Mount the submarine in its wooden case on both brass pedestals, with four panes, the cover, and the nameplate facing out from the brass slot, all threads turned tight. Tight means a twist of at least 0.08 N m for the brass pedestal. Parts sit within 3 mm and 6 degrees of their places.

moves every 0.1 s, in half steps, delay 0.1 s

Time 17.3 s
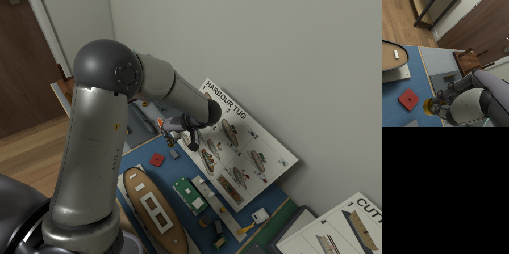C553 R499644347505600498404505528000t513532604i520542605m505547605r491536547e476550311

R389500577502428509500e490528525
R402500568501438507500e489532529
R421500553501450507500e499528523
R450500532501470504500e506518513
hold
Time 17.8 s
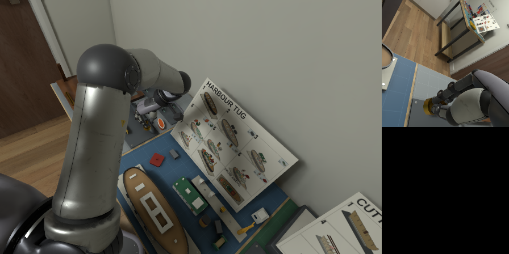C553 R480644361500600500401500485000t513532604i520542605m505547605r491536547e475556316

R494498503
Rt500507497i500499499m499494497
hold
Rt500507498
B501502500
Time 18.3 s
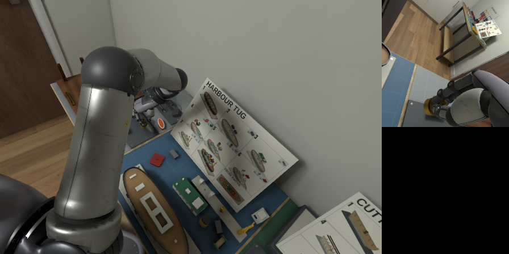C553 R479644362500600500401500484000t513532604i521543605m504546605r491536547e476556316

B503508500
B507516500
B511526499
B514534499
B517542499
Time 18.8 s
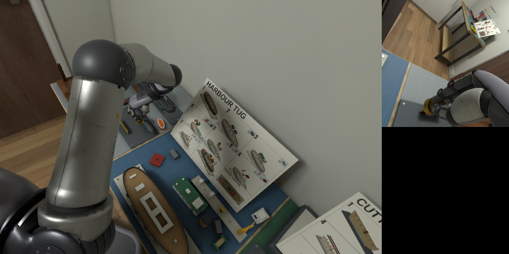C553 R472644368500600500401500484000t513532604i521543605m504546605r491536547e468556323

B520548499
B523554498
B525559498
B526563498
Rt499506498i499497500 B527565498
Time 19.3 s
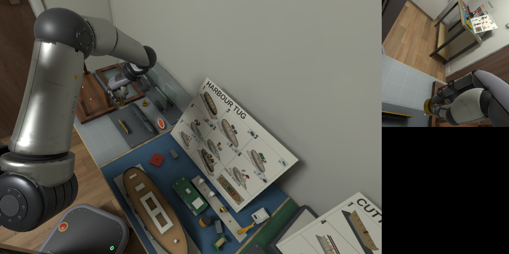C553 R449644389500600500401500485000t513532604i521543605m504546605r491536547e445556344

B528566498
B528566499
B527565499
B526562498
B524559498
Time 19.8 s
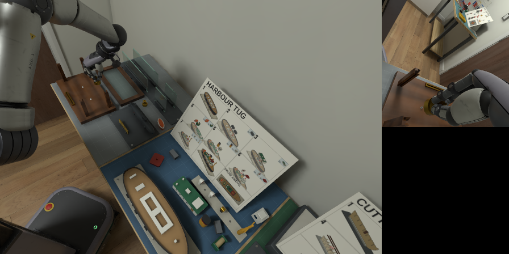C553 R422644414500600500401500486000t513532604i521542606m504546605r491536547e418556368

B522554498
B520548499
B518541499
B514534499
B511526499
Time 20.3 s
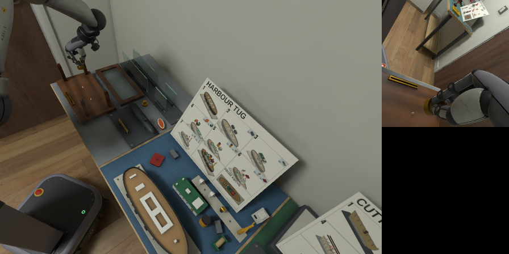C553 R403644431500600500401500486000t513532604i520542606m504546605r491536547e399556385

B507517500
hold
hold
hold
hold
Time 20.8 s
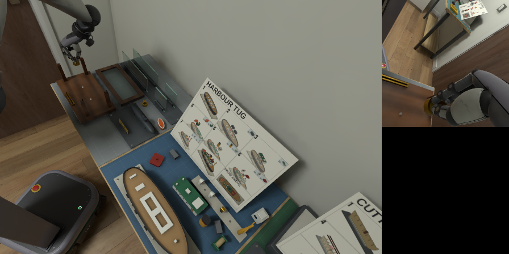C553 R400644434500600500401500486000t513532604i520542606m504546605r491536547e396556389

hold
hold
hold
hold
R489514497500496500500
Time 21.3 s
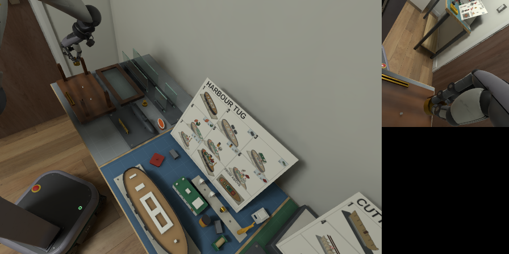C553 R400644434500600500401500486000t513532604i520542606m504546605r491536547e396556389

R479530495500488500500t498507498m501495498
R476544495500466500500
R483546496501444499500
R492546497500428500500
R496546498500420500500
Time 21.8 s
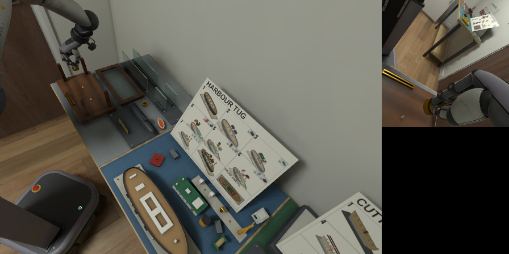C553 R397652433500600500408500460001t511531605i520542605m506547606r491536547e394563393

R499546499500418500500t501509497i499498499m499494497
R497546500500418500500t501510497i499497499m499493497
R497546500500420500500t501511496e485552522
R499546499500422500500t501509497
R499548499501434499500t501510496m499493496
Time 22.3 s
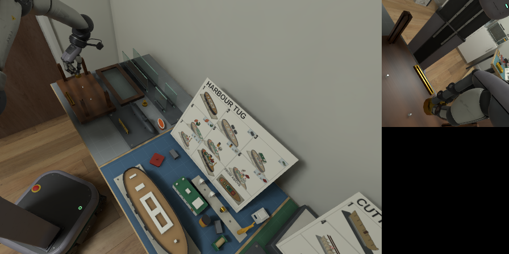C553 R397663434500600500447500415000t512532604i520542605m505547606r491536547e391575399

R499550499501450499500t501511496i498497498m499492496
R496552498501470499500
R499550499t501507498i499498499m500494497
R499536499
hold
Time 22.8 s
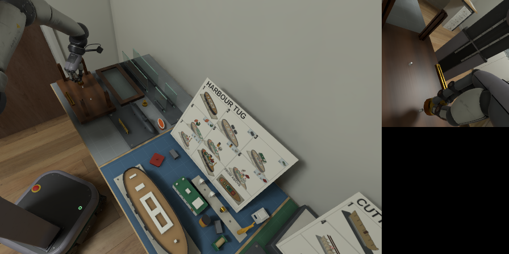C553 R397673434500600500468500405000t512532604i520542605m505547605r491536547e389583401

R499504499500500500500
R499498499
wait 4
R500498497
hold
hold
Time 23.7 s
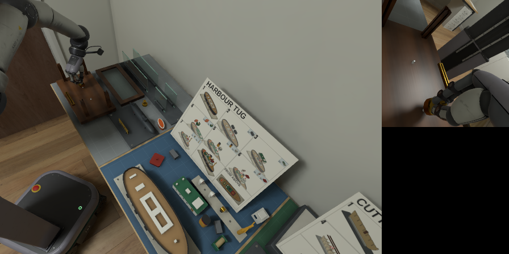C553 R397674433500600500468500405000t512531604i520542605m505547605r491536547e389584401

hold
hold
R501502501502500509500
R504504502502500517500
R506506503503500524500
R506508503503500524500
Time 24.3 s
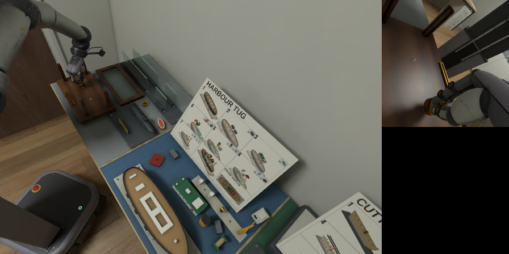C553 R398675434492600501468499405000t512531604i520542605m505547605r491536547e392585402

R503508503
R500506500502500509500
R499506499
R499506499
R499506499
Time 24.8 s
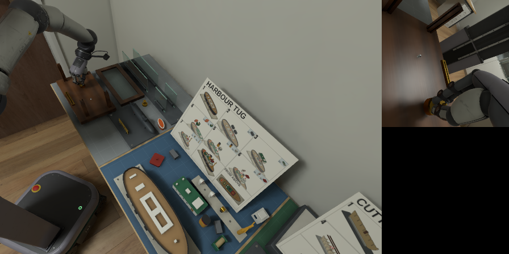C553 R398677434485599502468497405000t512531604i520542605m505547605r491536547e395587402

R499506499
hold
hold
R497498500t501509497
hold
hold
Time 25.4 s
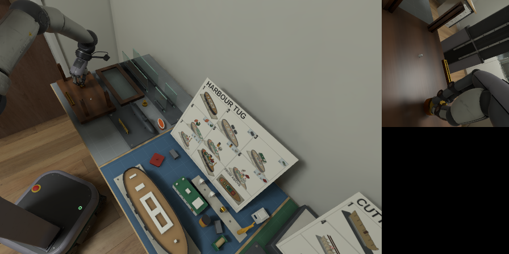C553 R398677434485599503468498405000t513532604i520542605m505547605r491536547e395587402

Rt500509497
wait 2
Rt500505499i500499500m500497499
Rt501500500i500499500m500499500
Rt500498500i500501500m500502500
Rt500497500i501505501m500503500
Rt500497500i501507501m500504500
Rt500493500i500512499m500507500r500499502
Rt500485500i500520498m500515500r500499504
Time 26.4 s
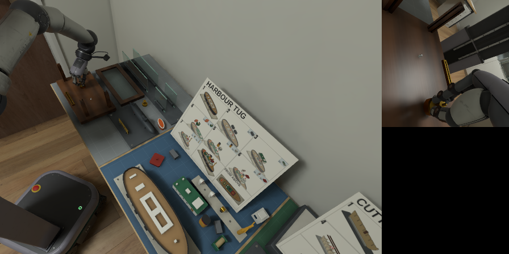C553 R398677434485599503468498405008t513528605i521545607m505551606r491536547e395587402

Rt500488500i499519498m500512500r500498505
Ri499512500r500499505
Ri500503501r500499504
Rr500500503
Ri500499500
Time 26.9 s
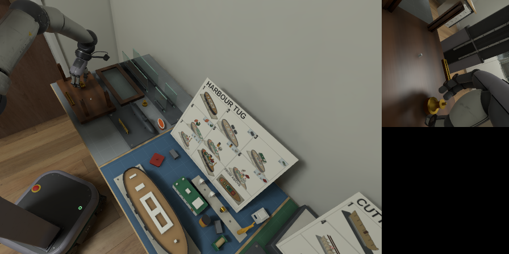C553 R398677434485599503468498405037t513515605i520564606m505564606r492533555e395587402

R499500499498500491500
R494504500497500479500
R492510500496500471500
R492514500497500476500
R494514497498500486500
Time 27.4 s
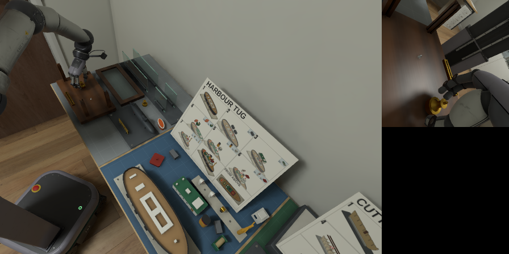C553 R397678434497600500468500405037t513515605i520564606m505564606r492534555e390588402

R497510497
hold
hold
hold
Rt500505500i500495500m500495500
Ri500494500m500494500
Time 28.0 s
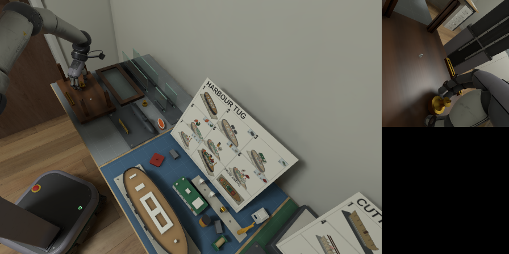C553 R397680434500600500468500405034t513516605i520563606m505563606r492534555e390589402

Rt500505500i500494500m500494500
Rt500505500i500494500m500494500
Rt500504500i500494500m500494500
Rt500505500i500494500m500494500
Rt500503499i500497499m500498499
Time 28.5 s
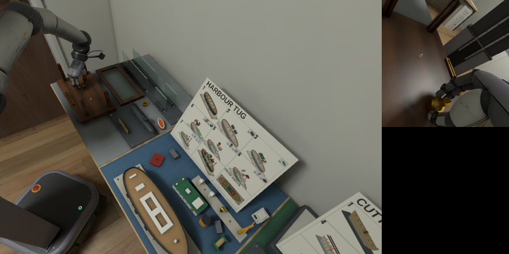C553 R397680434500600500468500405020t513521605i520555606m505554606r492534555e390589402

Rt501510497i499495498m500496497r500500499
Rt501516495i499493497m500493496r500500497
Rt501517494i499491497m500492496
R499498499500502500500t501517495m500492497r500500498
R499498499499518499500r500500498
R499498499500542500500i498491497r500500498
R499498499500578500500r500500498
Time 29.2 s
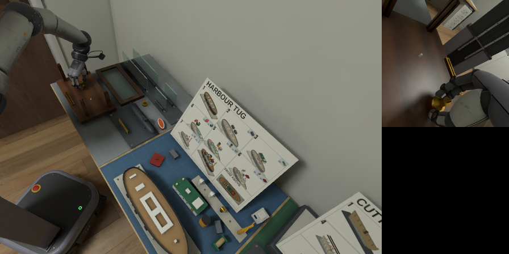C553 R397680434500600499463500407018t512523604i521554605m505554605r492534552e391589402

R499498499501610499500
R499498499500630500500t502517495r500501498e554452486
R499498499500638500500
R499498499500638500500
R499498499500638500500t503517495r500501498e545436472
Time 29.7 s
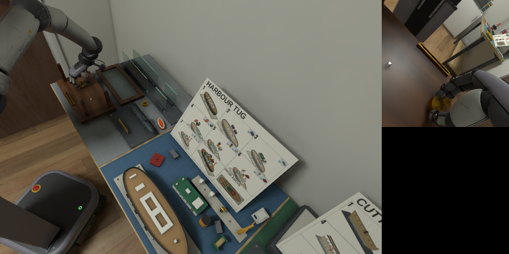C553 R397680434500600500406500465018t512523604i520554605m506554605r492535549e400580400

R499496501500638500500
R499496501500636500500
R500496500500618500500e556454463
R499498499500598500500
R499498499500582500500e567482463
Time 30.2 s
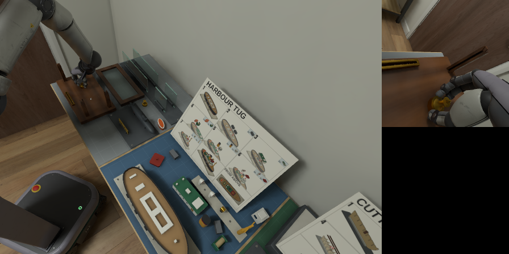C553 R397680434500600500418500557018t513523604i520554605m506553605r492536547e411569392

R497496500500576500500
R496498498499576501500
R496498498499576499500
R497498500499578499500
R499498499500592497500
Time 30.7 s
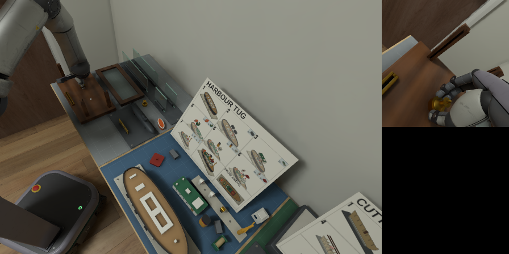C553 R397680434499600499461501592018t512523604i520553605m505554605r492536547e407565392

R500498500501604499500
R500498500503584497500
hold
R500498500501518499500
Rt505517495m499491497r500501500
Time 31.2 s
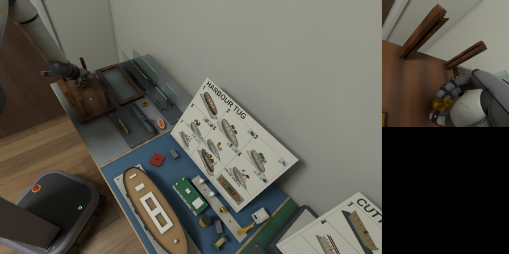C553 R397680434500600499515501599018t512523604i520554605m505554605r492536547e386565394

hold
hold
hold
hold
hold
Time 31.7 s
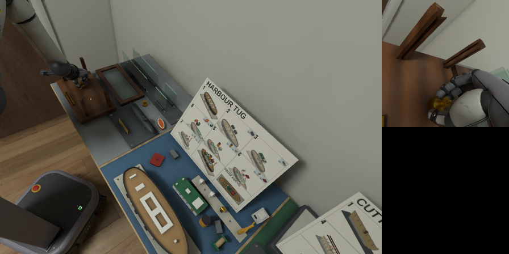C553 R398680434500600499516501599018t514523604i520554605m504553605r492537547e386565394

R497498500t501517495m500493497
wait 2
Re508498500
Re537494499
Re567494496
Re588496493
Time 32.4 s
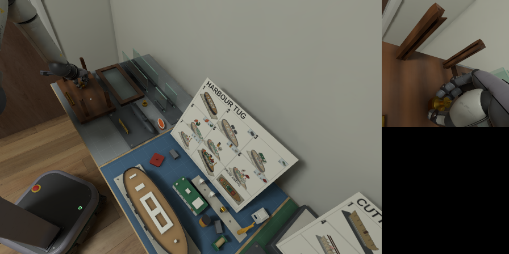C553 R398680434500600500516500599018t514523604i520554605m504553605r492537547e391564394

Re598502489
Re603508485
Re604516481
R497498500t500517495e604526478
Re605534472
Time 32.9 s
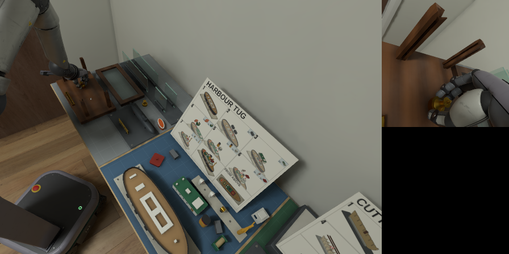C553 R398680434500600500516500599018t513523604i520554605m504553605r492537547e412567391

Re606546468
R497498500500502500500e601554465
R499498501500518500500e565542479
R499498501500538500500
R499498501501572499500
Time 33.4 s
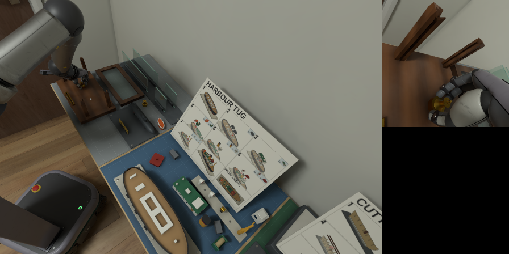C553 R398680434500600499525501597018t512522604i520554605m504553605r492537547e428575386

R499498501501600499500
R499498501501620499500e450528540
R500498500500630500500
R499498499499632499500
R499498499499632499500
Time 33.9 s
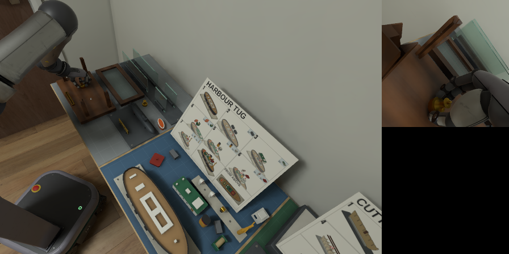C553 R398680434499600500588501547018t511522604i520553605m504553605r492537547e419581394

R497498500500632497500t504518494i499493498
R497498500501632499500
R497498500501632499500
R497498500501632499500
R497498500501632499500
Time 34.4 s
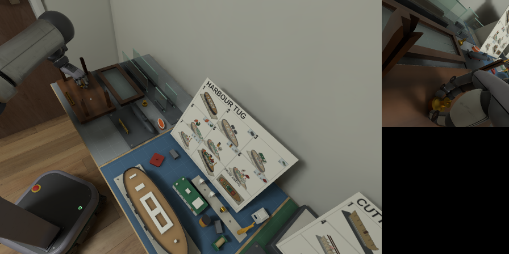C553 R397680434500600500589500454018t512523604i520554605m504554605r492537547e413592398

R497498500501632499500
R497498500500632500500t503516495i498491497
R497498500500632500500
R497498500500630500500
R497498500499630499500
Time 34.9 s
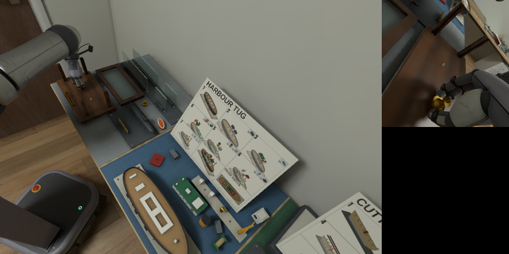C553 R397680434500600500513500401018t513523604i520555605m504554605r492537547e415601398

R499498499500630500500
R499498499500630500500
R499498499501630499500
R497498500500630500500e588498442
R497498500500632500500
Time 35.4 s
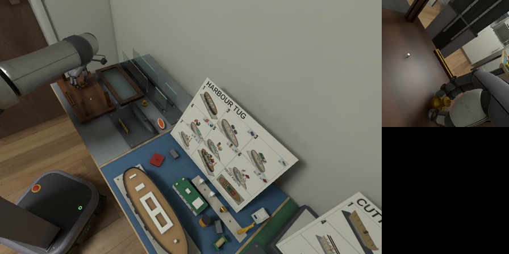C553 R397680434501600500426501432018t514523604i520554605m504553605r492537547e429602390

R497498500500632500500t500516495
R497496500500632500500
R497498500500630500500
R497498500501630501500
R496498501501630501500
